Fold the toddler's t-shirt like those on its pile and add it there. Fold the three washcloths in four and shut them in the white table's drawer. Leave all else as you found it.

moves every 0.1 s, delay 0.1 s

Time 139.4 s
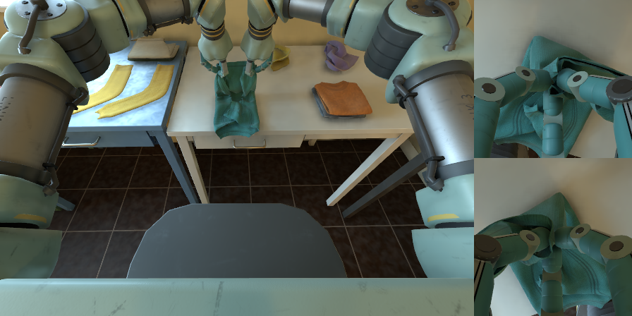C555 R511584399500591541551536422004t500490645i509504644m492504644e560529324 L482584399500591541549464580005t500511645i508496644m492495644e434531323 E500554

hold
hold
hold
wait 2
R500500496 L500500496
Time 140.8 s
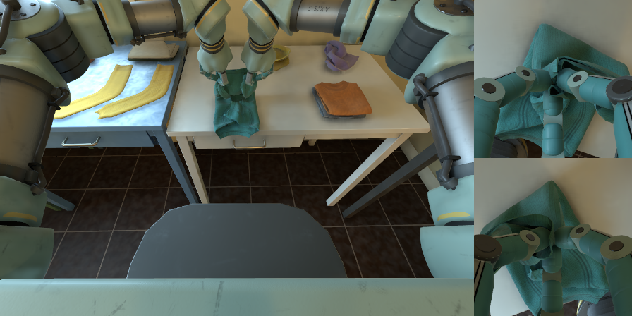C555 R511587391500589547551540424004t500490645i509504644m492504644e568529323 L481587390500589546549460577005t500511645i508496644m492495644e426530322 E500554

R501506478504500500500 L500506478504500500500
R501507478503500500500 L499507478504500500500
R501507479503500500500 L499507479504500500500
R500508480503500500500 L500508480503500500500
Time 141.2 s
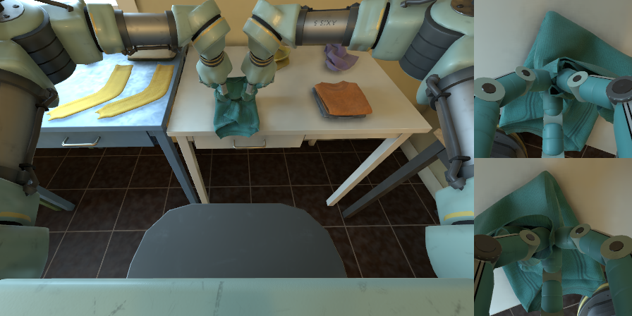C555 R511590384500586551551544426004t500490645i509504644m492504644e573529322 L481590383500586551549456575005t500511645i508496644m492495644e421530320 E500554

R500509481504500500500 L500509481503500500500
R500511482 L500511482503500501500
R500513482503500500500 L500513483503500501500
R500515483503500500500 L500514483503500500500
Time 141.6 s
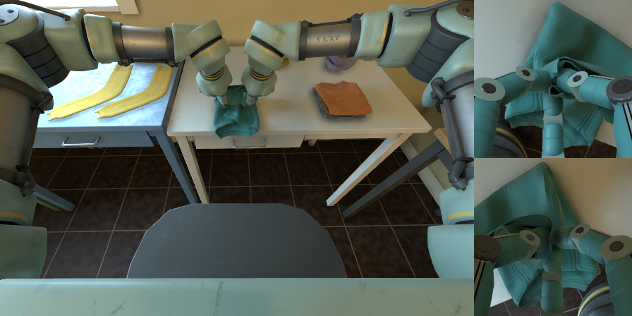C555 R511593378500584554551547428004t500490645i509504644m492504644e576530321 L481593377499584554549453574005t500511645i508496644m492495644e418532320 E500554

R500516484503500500500 L500515484503500500500
R500516485503500500500 L500516485503500500500
R500517485503500500500 L500517485503500500500
R500517486503500500500 L500518486503500500500
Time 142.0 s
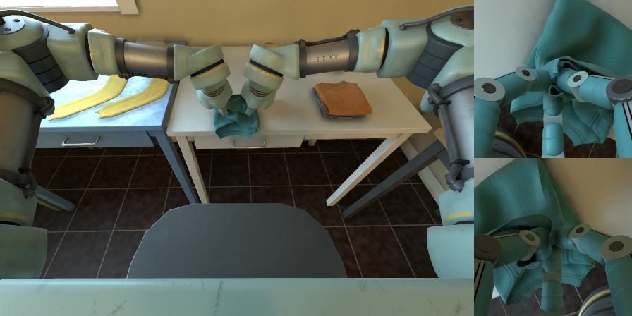C555 R512599373500582557551549429004t500490645i509504644m492504644e577532321 L481599372499582557549451572005t500511645i508496644m492495644e416534320 E500554

R500517487503500500500 L500517487504500500500
R500516489503500500500 L500516489
R500515490503500500500 L500515491503500500500
R500512493 L501511493
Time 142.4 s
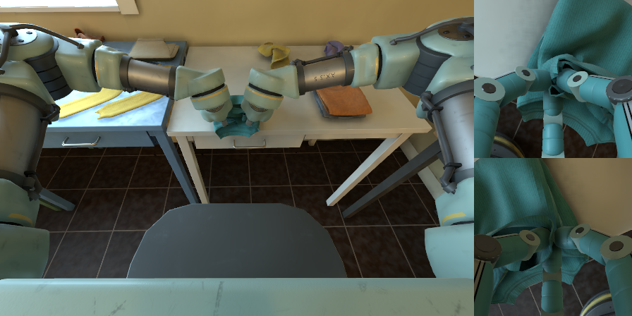C555 R512605369500580560551552431004t500490645i509504644m492504644e578536322 L481605369499580560549448570005t500511645i508496644m492495644e416538320 E500554

R500508494502500500500 L501508494
R500504496 L500504496501500500500
hold
hold
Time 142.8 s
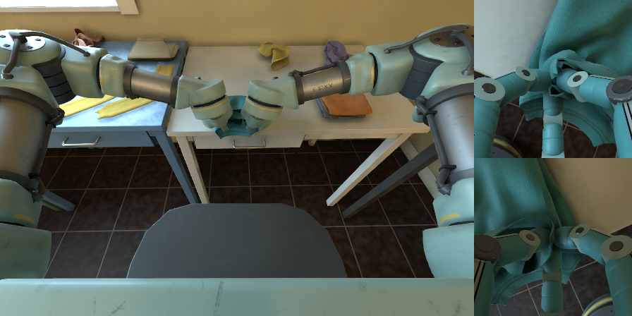C555 R512608367500579562551553432003t500490645i509504644m492504644e578538322 L482608367499579561549447569005t500511645i508496644m492495644e416540321 E500554

L500499499
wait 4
R500498500
hold
hold
hold
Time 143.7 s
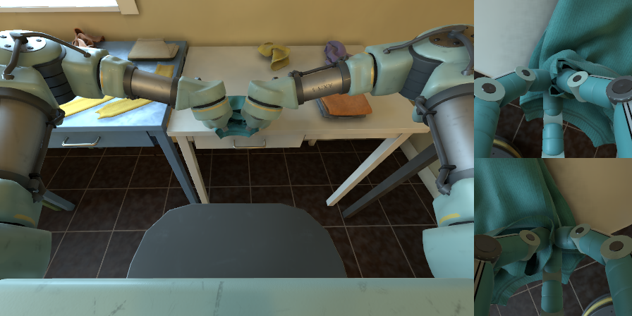C555 R512608368500579562551553432003t500490645i509504644m492504644e578538322 L482608367499579562549447569005t500511645i508496644m492495644e416540321 E500554

hold
E500498
E500483
E500463
E500451
E500459
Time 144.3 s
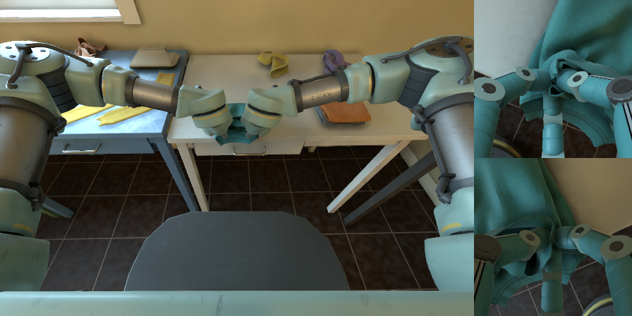C553 R512609367500579562551553432003t500490645i509504644m492504644e578539322 L482609367499579562549447569005t500511645i508496644m492495644e416541320 E500551

hold
hold
hold
hold
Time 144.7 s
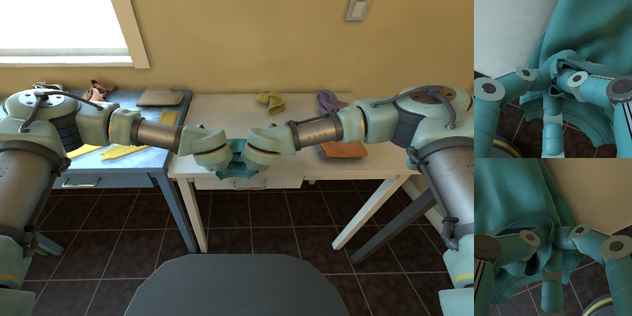C544 R515609366500579562550553432003t500490645i509504644m492504644e581539321 L485609366499579562550447569005t500511645i508496644m492495644e419541320 E500543

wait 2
R500500499 L500500499
R500501499 L500501499
R500502499
R500502499 L500501499
L500501499
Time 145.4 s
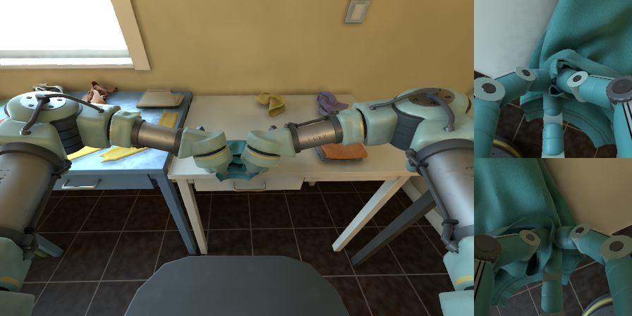C544 R515610366500579562550553432003t500490645i509504644m492504644e581540321 L485610366499579562550447569005t500511645i508496644m492495644e419542320 E500543

R500501499 L500502499
R500501499 L500502499
R500502499 L500502499
hold
